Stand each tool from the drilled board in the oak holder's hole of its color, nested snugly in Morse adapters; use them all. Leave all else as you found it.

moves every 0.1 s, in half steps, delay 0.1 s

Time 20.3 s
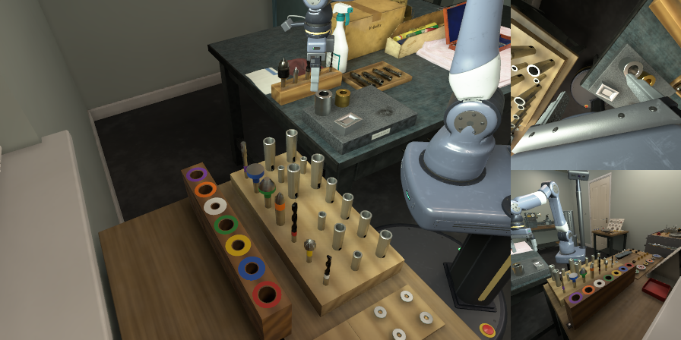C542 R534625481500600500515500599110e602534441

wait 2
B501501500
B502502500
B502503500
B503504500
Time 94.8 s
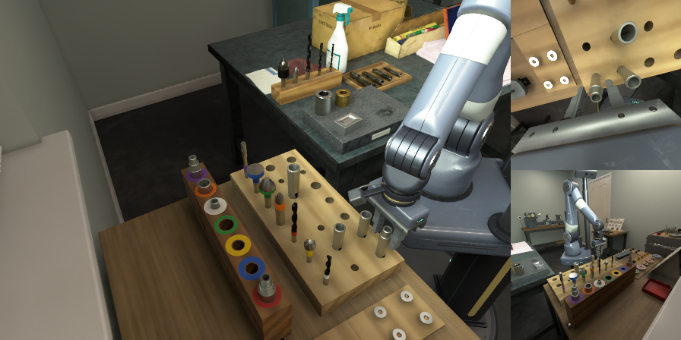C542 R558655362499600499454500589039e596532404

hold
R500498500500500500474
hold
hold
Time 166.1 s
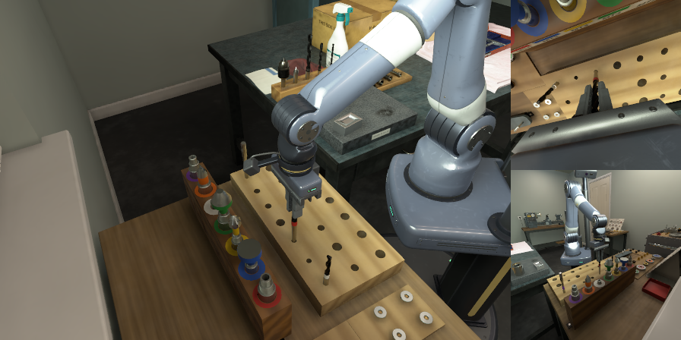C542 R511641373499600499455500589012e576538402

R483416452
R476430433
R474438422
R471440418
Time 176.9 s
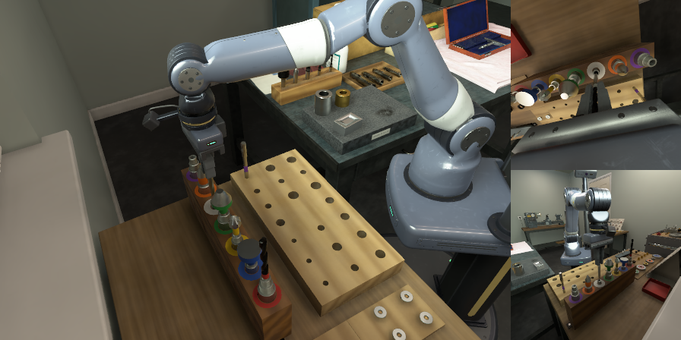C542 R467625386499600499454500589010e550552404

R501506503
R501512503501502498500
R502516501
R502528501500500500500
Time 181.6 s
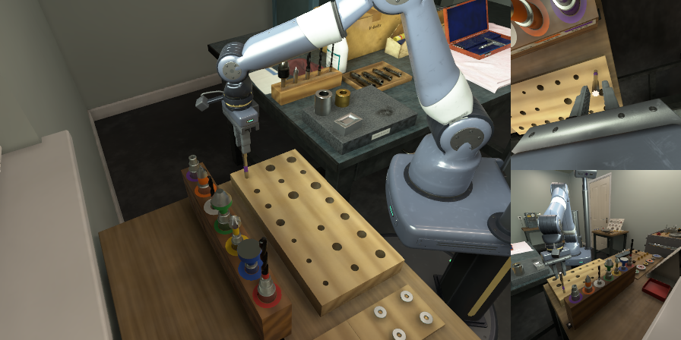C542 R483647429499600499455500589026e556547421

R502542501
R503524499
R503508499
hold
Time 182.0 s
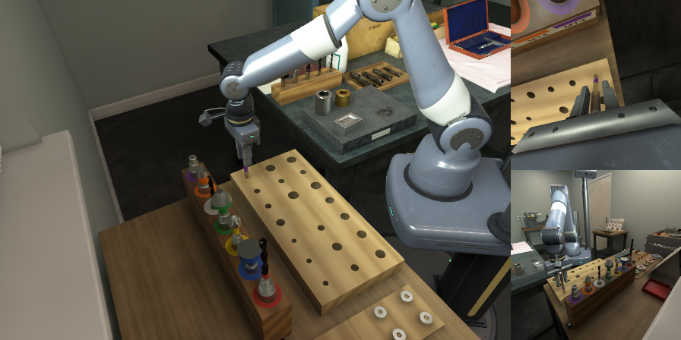C542 R483655429499600499455500589026e554549422

R502498501
R502498501499500502475
hold
hold
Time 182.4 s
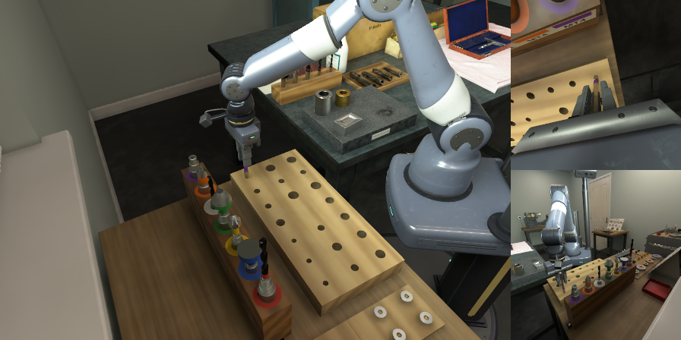C542 R483655429498600499455500589016e554549422

hold
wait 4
R502478501
R502454501
R500424500
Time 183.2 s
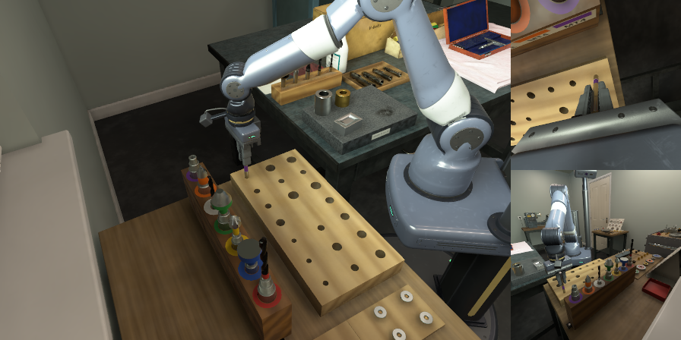C542 R483653429499600499455500589013e555548422

R497402498
R479398489
R459406479
R444416469
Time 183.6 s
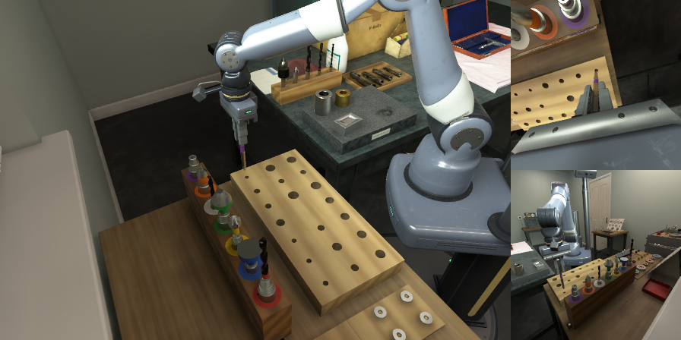C542 R479632427498600499455500589013e559545420

R435420464
R433424464500500500500
R434426466
R439440469
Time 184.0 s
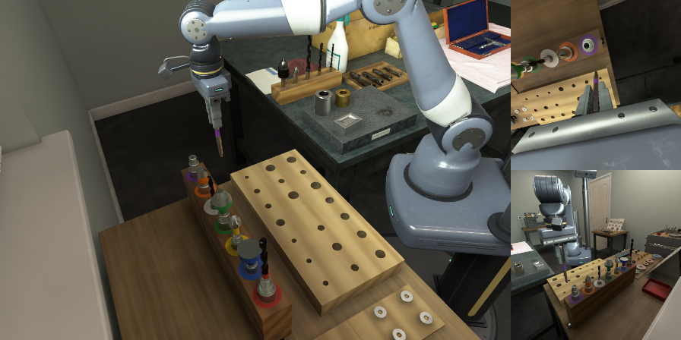C542 R467616420499600499455500589013e552550418

R443456471
R459480479
R475500487
R490504494
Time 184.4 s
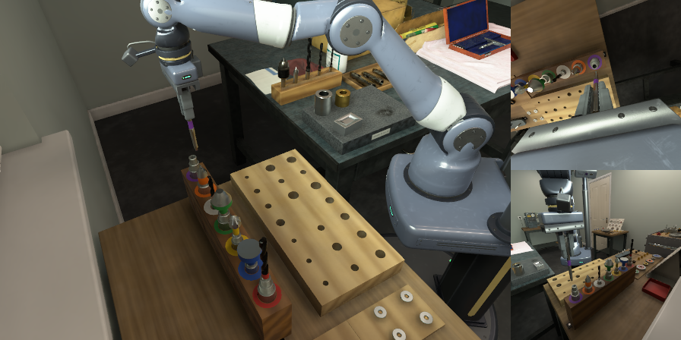C542 R454607414499600499455500589013e538563415

R498504499
hold
R501500503
hold
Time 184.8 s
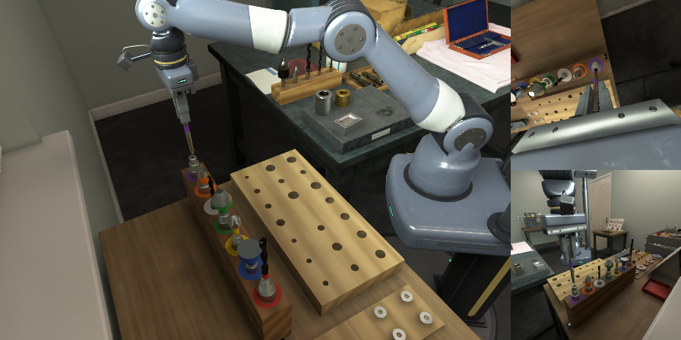C542 R453608413499600499455500589013e537564415

hold
hold
R502502501
R500508500
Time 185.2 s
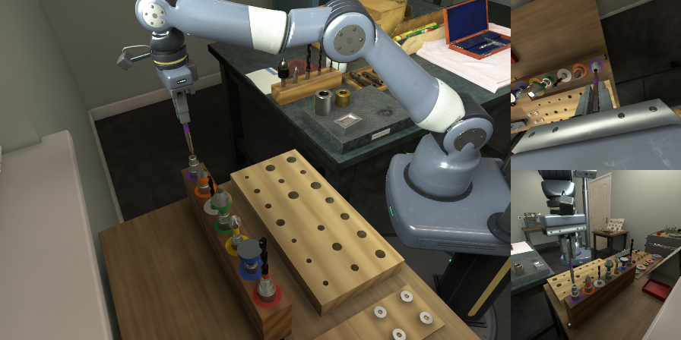C542 R453608413499600499455500589013e537564415

R501512498
R503518499
R503528502
R503540502
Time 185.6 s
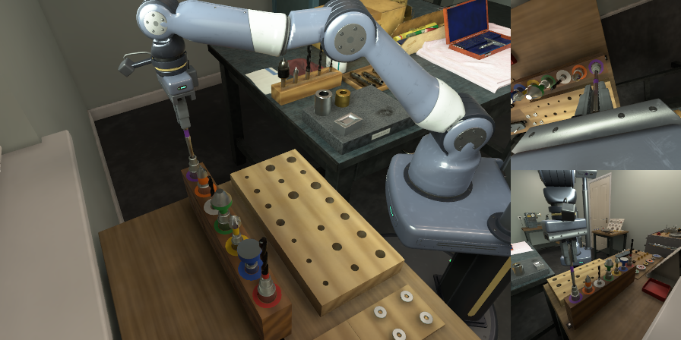C542 R453612413499600499455500589013e537564415

R503554502
R503560502
R503546502
R502524501
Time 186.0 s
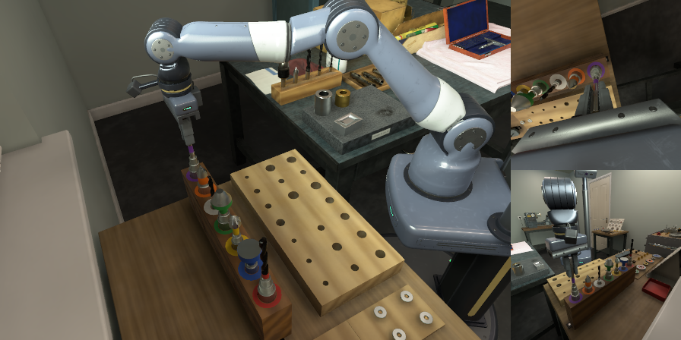C542 R453625413499600499455500589013e538563415

R503508502
R503502502501500498500
hold
hold
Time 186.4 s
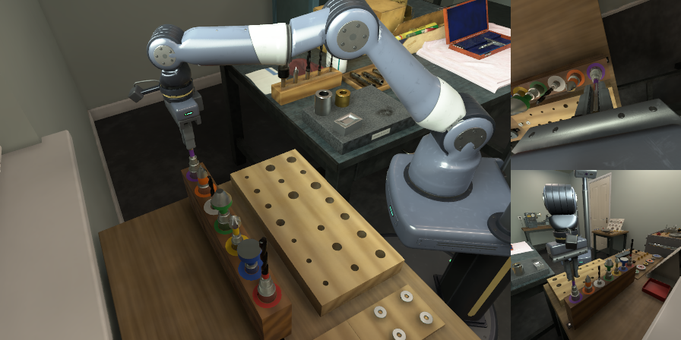C542 R453626413499600499455500589013e538563415

R503500502501500498505
R503500502501500498510
R504498500501500498509
R503494499
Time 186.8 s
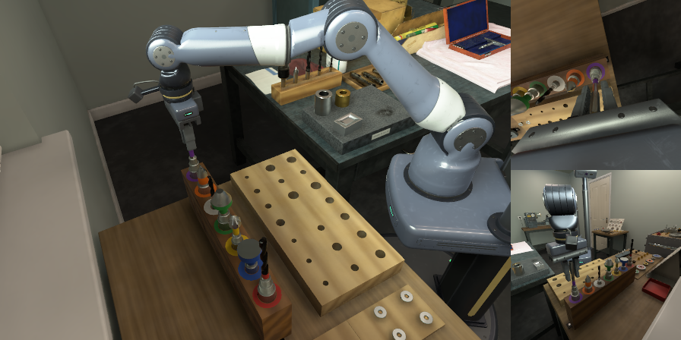C542 R453627413499600499455500589023e538563415

R502482501
R502464501
R503436502
R504414500
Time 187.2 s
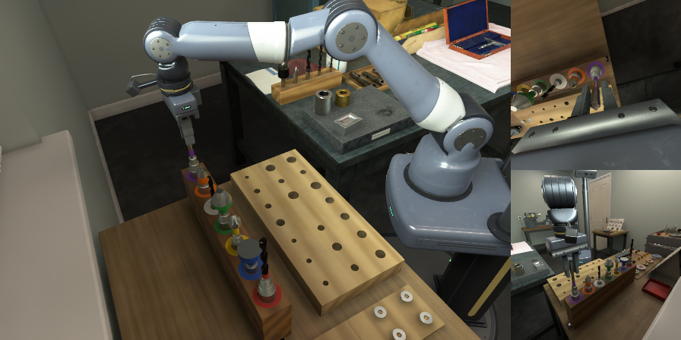C542 R453621413500600499455500589022e538563415

R511414505
R523428512
R548452525
R570474535
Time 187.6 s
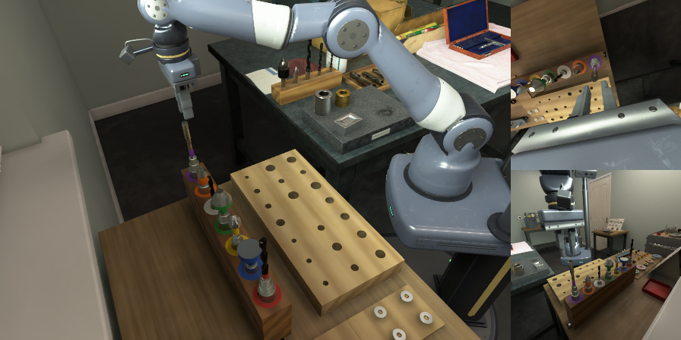C542 R456604415499600499455500589022e539562415

R585484542
R585488544500500500538
R579492540
R564494533
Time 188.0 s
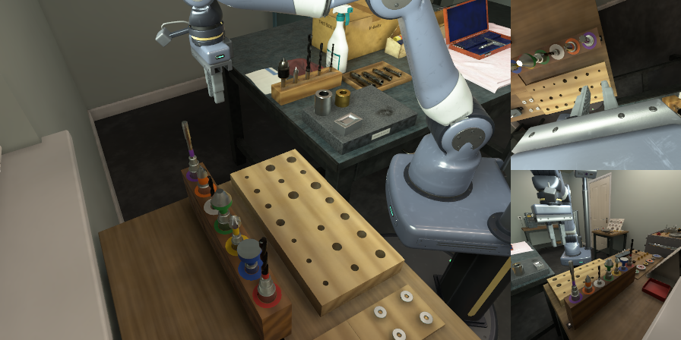C542 R475601425499600499455500589033e560544419

R544494523
R526496514
R515498507
hold
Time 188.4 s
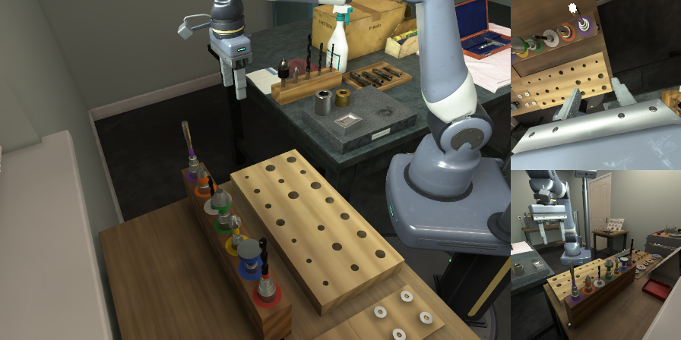C542 R482601428499600499455500589060e567541420

hold
hold
hold
hold
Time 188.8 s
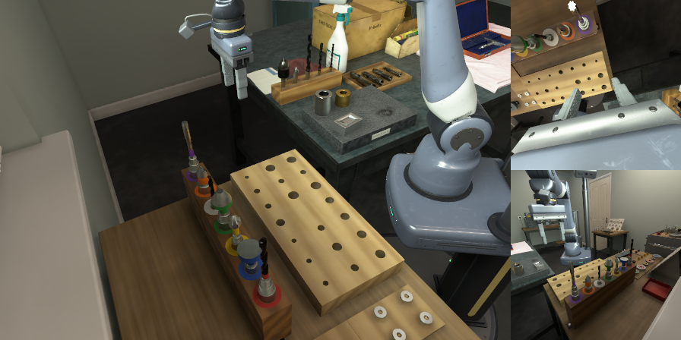C542 R482601428499600499455500589060e567541420

hold
hold
hold
hold
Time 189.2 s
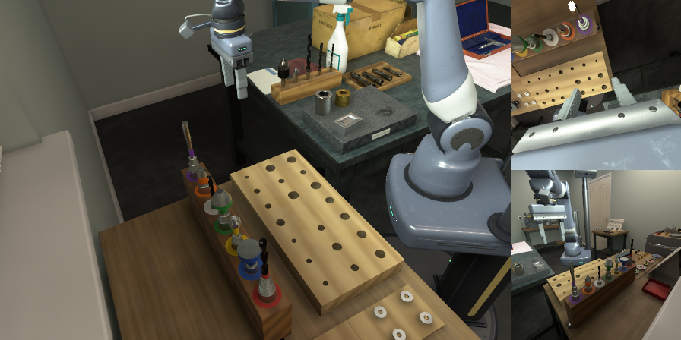C542 R482601428499600499455500589060e567541420

done
